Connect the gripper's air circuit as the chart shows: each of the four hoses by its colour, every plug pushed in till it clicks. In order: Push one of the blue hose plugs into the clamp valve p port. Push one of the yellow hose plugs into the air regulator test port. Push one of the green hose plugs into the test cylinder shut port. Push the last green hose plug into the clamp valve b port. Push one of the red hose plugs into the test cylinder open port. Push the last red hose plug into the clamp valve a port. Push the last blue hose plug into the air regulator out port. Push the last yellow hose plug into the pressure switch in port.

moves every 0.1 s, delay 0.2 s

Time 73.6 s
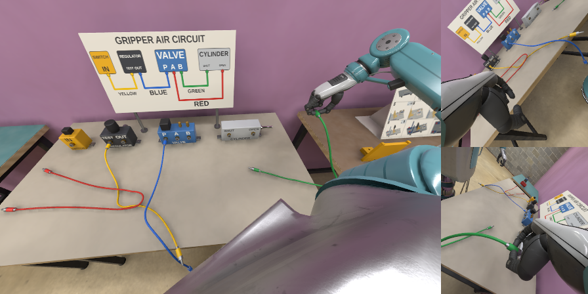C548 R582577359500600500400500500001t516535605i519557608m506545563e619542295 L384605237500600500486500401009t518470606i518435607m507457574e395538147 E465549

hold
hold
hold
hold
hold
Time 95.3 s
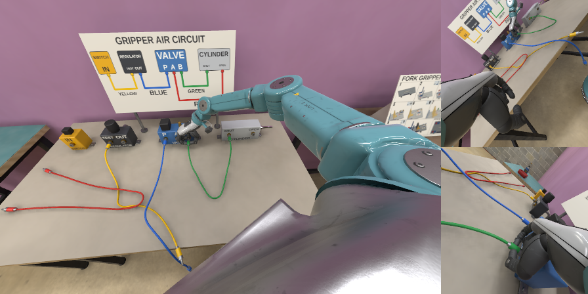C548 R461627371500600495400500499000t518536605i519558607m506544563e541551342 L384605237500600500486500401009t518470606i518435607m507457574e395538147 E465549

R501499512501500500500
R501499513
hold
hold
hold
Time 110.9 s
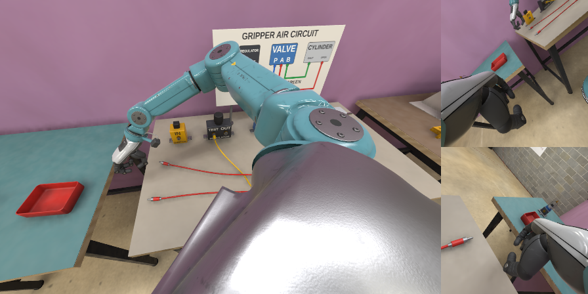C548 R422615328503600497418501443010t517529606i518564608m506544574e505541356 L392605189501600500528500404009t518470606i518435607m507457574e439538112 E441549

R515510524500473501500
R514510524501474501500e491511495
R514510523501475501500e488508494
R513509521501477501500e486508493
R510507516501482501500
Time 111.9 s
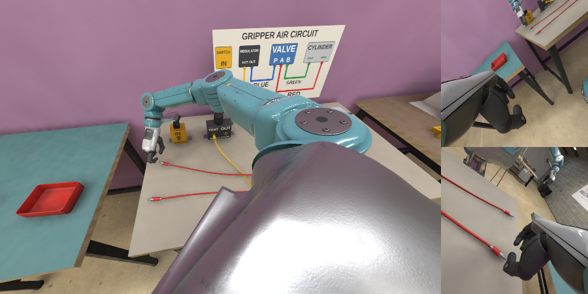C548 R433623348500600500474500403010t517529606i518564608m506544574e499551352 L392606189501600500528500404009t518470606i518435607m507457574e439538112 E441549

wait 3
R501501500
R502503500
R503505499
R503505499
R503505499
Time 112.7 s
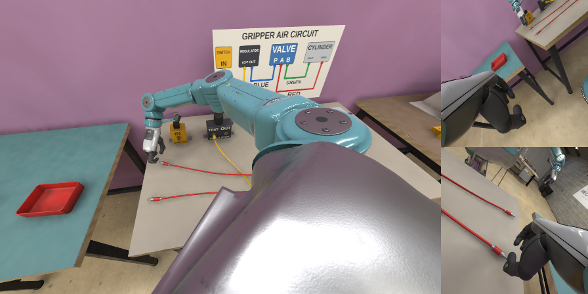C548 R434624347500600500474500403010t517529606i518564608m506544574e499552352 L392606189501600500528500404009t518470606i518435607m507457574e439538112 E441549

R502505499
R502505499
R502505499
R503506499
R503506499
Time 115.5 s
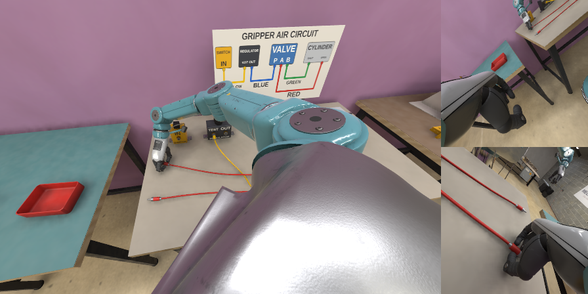C548 R438637346500600500474500403008t517531606i518563607m507544574e501558351 L392606189501600500528500404009t518470606i518435607m507457574e439538112 E441549

Ri500496500
Rt500498500i500499500
Rt501506497i501492496m500500498
Rt502514492i503487492m500500497
Rt502517490i503484490m500500497
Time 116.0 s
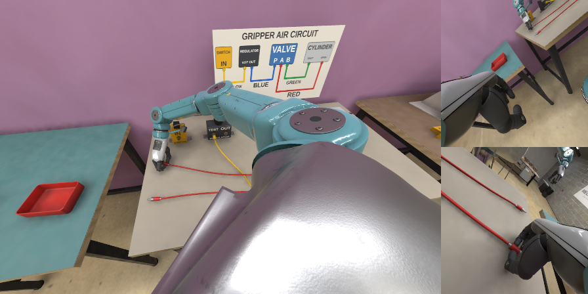C548 R438637346500600500474500403003t517533606i518559607m507544574e501558351 L392606189501600500528500404009t518470606i518435607m507457574e439538112 E441549

Ri502486492m500500497
Rt502517491i501484492m500500497
Rt503516492m500500497
Rm500500497
Rt504516491i502484491m500500497
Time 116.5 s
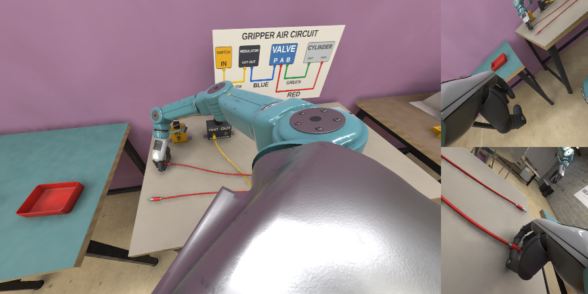C548 R438637346500600500474500403000t516536605i520558606m507544569e501558351 L392606189501600500528500404009t518470606i518435607m507457574e439538112 E441549

hold
R499498500m500500497
R500489500e503490504
R501476500500502500500e509483509
R504462500500504500500t503517490m500501498e518477513
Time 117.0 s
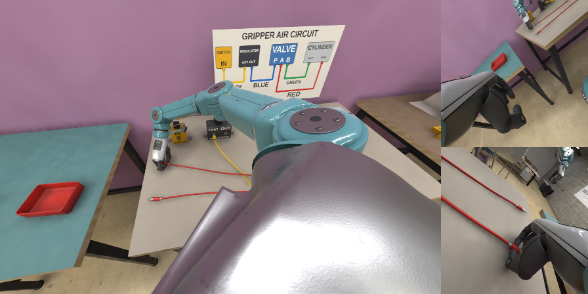C548 R438635346500600500474500403000t518536605i519558607m507544564e501557351 L392606189501600500528500404009t518470606i518435607m507457574e439538112 E441549

R509455500499507500500e527474515
R514453501499511500500e535473515
R519456500499513500500e539475513
R521458500500515500500
R522459500500516500500
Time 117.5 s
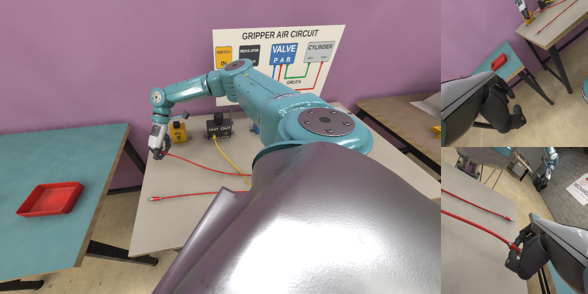C548 R444613346500600500460500408001t518536605i519558607m507545562e516543359 L392605189501600500528500404009t518470606i518435607m507457574e439538112 E441549

R522460500499517500500
R522460500499517500500
R522460500499516500500
R522460500499516499500
R521460500499517499500
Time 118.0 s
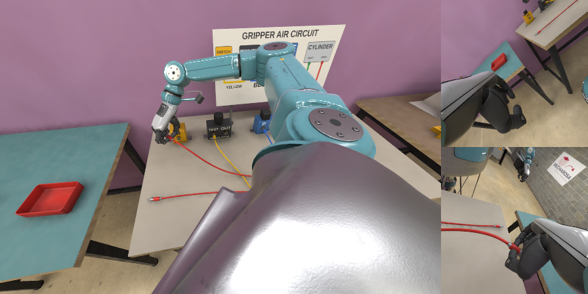C548 R455591346499600500434500425001t518536605i519558607m507545562e539535360 L392605189501600500528500404009t518470606i518435607m507457574e439538112 E441549

R521461501500517499500
R521462501500516500500
R519467500499513500500
R514475500499510500500
R508484500500507499500
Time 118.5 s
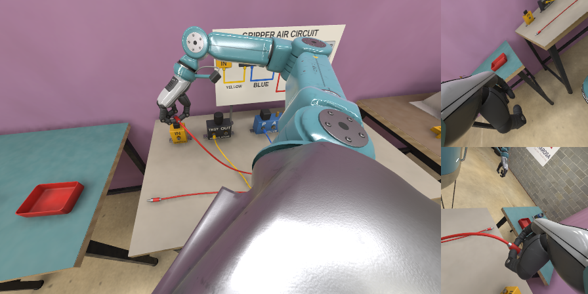C548 R466571346499600500416499446001t518536605i519558607m507545562e555533356 L392605189501600500528500404009t518470606i518435607m507457574e439538112 E441549

R504493500
R501498500
hold
hold
hold
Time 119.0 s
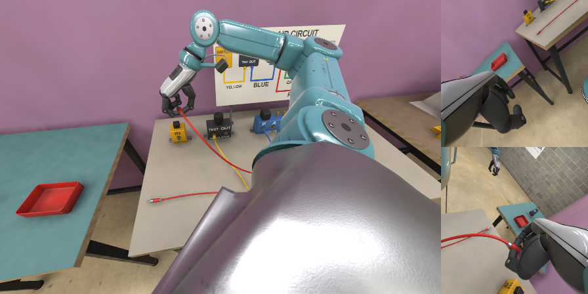C548 R469567347500600500412500452001t518536605i519558607m507545562e558533355 L392605189501600500528500404009t518470606i518435607m507457574e439538112 E441549

hold
hold
B497497499
B491489495
B482478490
B473468485
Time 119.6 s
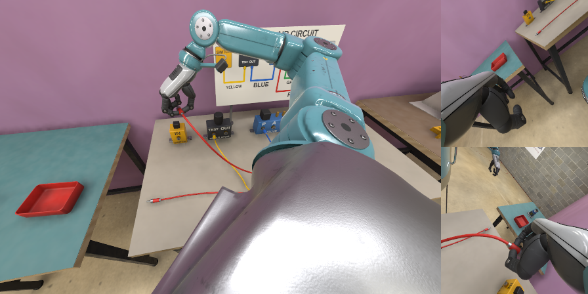C548 R469567347500600500412500452001t518536605i519558607m507545562e560533356 L393606189501600500528500404009t518470606i518435607m507457574e441538113 E441549

B466460482
B463456480
B462454479
B463456479
B467462482
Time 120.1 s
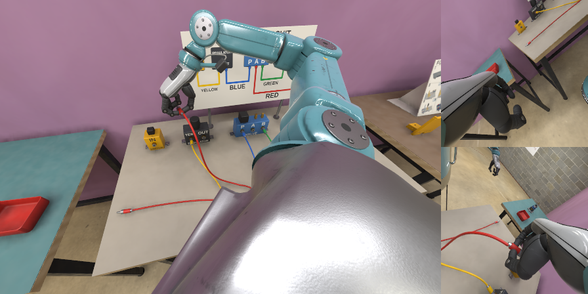C548 R469567347500600500412500452001t518536605i519558607m507545562e562533356 L392605189501600500528500404009t518470606i518435607m507457574e441538113 E441549

B474470486
B483480490
B493491495
B499498499
B500500500
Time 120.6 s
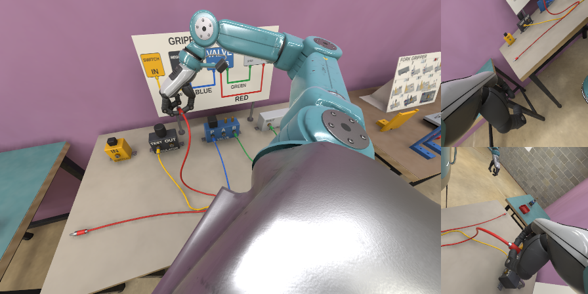C548 R468567346500600500412500452001t518536605i519558607m507545562e557533355 L392605189500600500528500404009t518470606i518435607m507457574e439538112 E441549

B499499500
B498497499
B497496498
B496495498
B496495498
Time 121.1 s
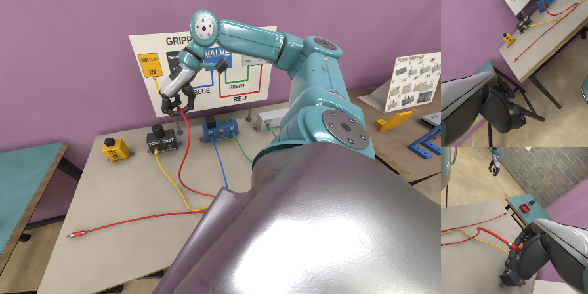C548 R469567347500600500412500452001t518536605i519558607m507545562e558533355 L392605189501600500528500404009t518470606i518435607m507457574e439538112 E441549

B495494498
B495494497
B495493497
B494493497
B494493497
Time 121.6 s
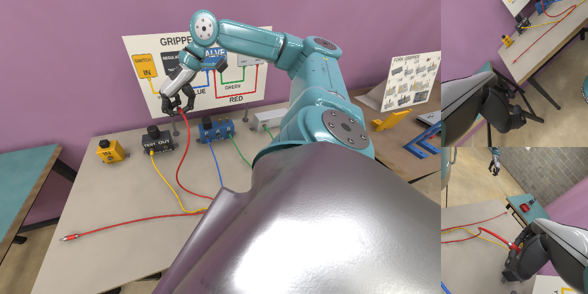C548 R469567347500600500412500452001t518536605i519558607m507545562e558533355 L392605189501600500528500404009t518470606i518435607m507457574e439538112 E441549

B494493496
B494492496
B493492496
B493492496
B493491496
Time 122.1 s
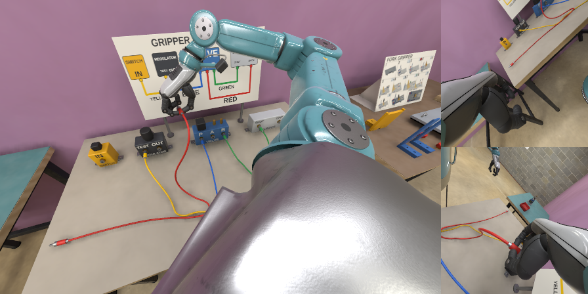C548 R469567347500600500412500452001t518536605i519558607m507545562e558533355 L392605189501600500528500404009t518470606i518435607m507457574e440538112 E441549

B493491496
B493492497
B494493497
B494493497
B494493496
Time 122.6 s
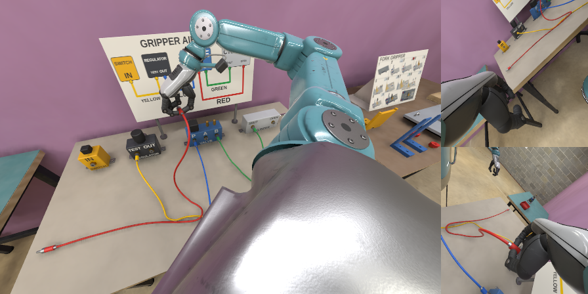C548 R469567346500600500412500452001t518536605i519558607m507545562e558533355 L392605189501600500528500404009t518470606i518435607m507457574e439538112 E441549

B495493497
B495493497
B495494497
B496495498
B497496498
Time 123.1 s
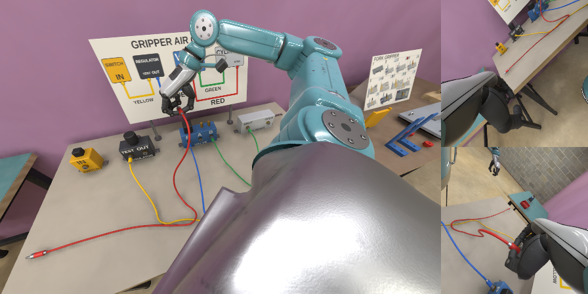C548 R469567347500600500412500452001t518536605i519558607m507545562e558533355 L392605189501600500528500404009t518470606i518435607m507457574e440538112 E441549

B497497498
B497497499
B498498499
hold
B500499500
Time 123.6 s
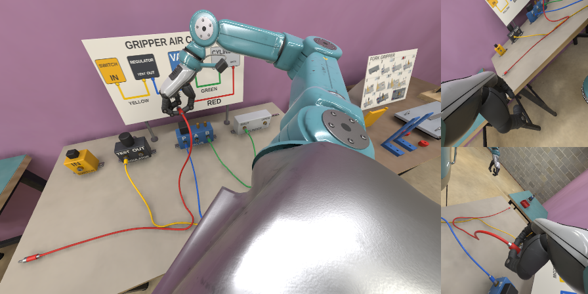C548 R469567347500600500412500452001t518536605i519558607m507545562e558533355 L392605189501600500528500404009t518470606i518435607m507457574e439538112 E441549

hold
hold
B499500499
B499499499
B499499499
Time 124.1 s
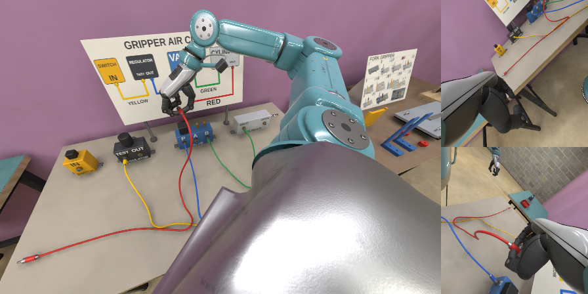C548 R469567347500600500412500452001t518536605i519558607m507545562e558533355 L392605189501600500528500404009t518470606i518435607m507457574e439538112 E441549

B499498500
B498498499
B498498499
B498498499
Rt501517490 B498497499
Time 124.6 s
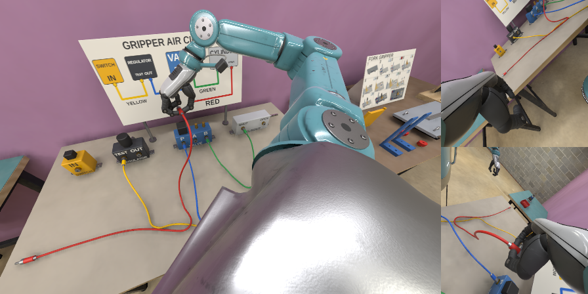C548 R469567347500600500412500452001t518536605i519558607m507545562e558533355 L392605189501600500528500404009t518470606i518435607m507457574e439538112 E441549

B498497499
B498497499
B497497498
B497497498
B497497498
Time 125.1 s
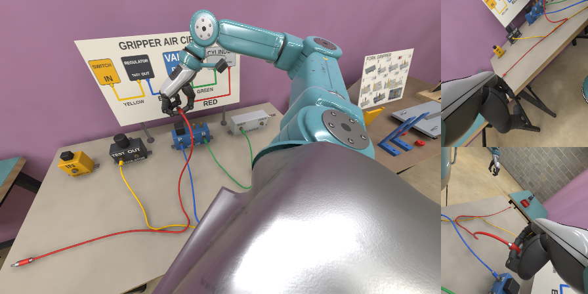C548 R469567347500600500412500452001t517536605i518558607m507545562e558533355 L392605189501600500528500404009t518470606i518435607m507457574e439538112 E441549

B497496499
B497496499
B497496498
B497496498
B497496498
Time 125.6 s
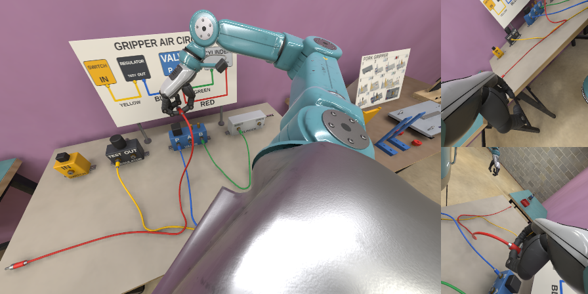C548 R469567347500600500412500452001t517536605i518558607m507545562e558533355 L392605189501600500528500404009t518470606i518435607m507457574e439538112 E441549

B496496498
B496496498
B497496498
B497496498
B497495498
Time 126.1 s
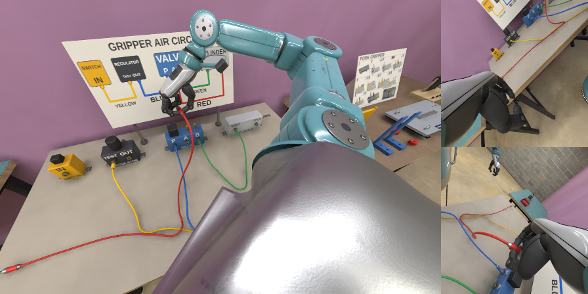C548 R469567347500600500412500452001t517536605i518558607m507545562e558533355 L392605189501600500528500404009t518470606i518435607m507457574e439538112 E441549

B496495498
B496496498
B497496498
B497496498
B497496499
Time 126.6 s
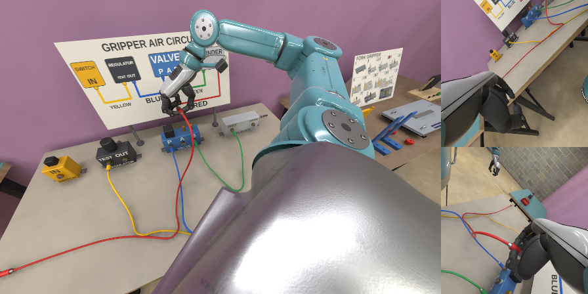C548 R469567347500600500412500452001t517536605i518558607m507545562e558533355 L392605189501600500528500404009t518470606i518435607m507457574e439538112 E441549

B497497499
B497497498
B497497498
B497497499
B498497499
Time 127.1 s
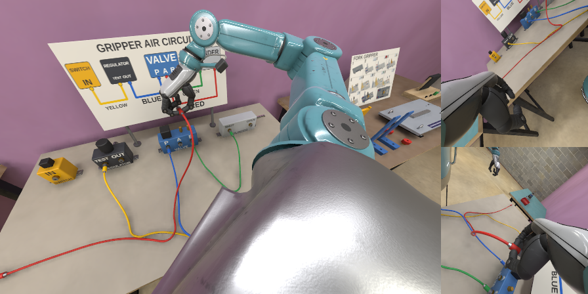C548 R469567347500600500412500452001t517536605i518558607m507545562e558533355 L392605189501600500528500404009t518470606i518435607m507457574e439538112 E441549

B498497498
B498497498
B498497499
B498498500
B498498499
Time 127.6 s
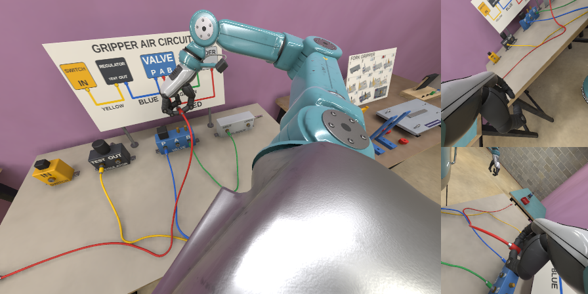C548 R469567347500600500412500452001t517536605i518558607m507545562e558533355 L392605189501600500528500404009t518470606i518435607m507457574e439538112 E441549

hold
B499499499
hold
B500499500
hold
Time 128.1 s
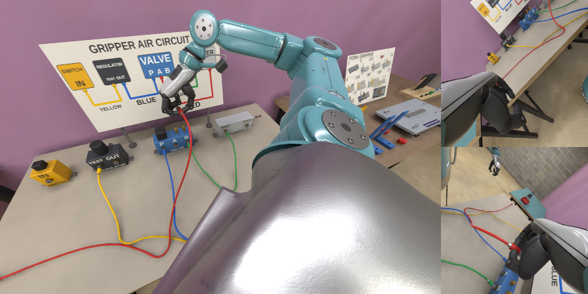C548 R469567347500600500412500452001t517536605i518558607m507545562e558533355 L392605189501600500528500404009t518470606i518435607m507457574e439538112 E441549

B499499500
B494494497
B486484492
B477472487
B470463484
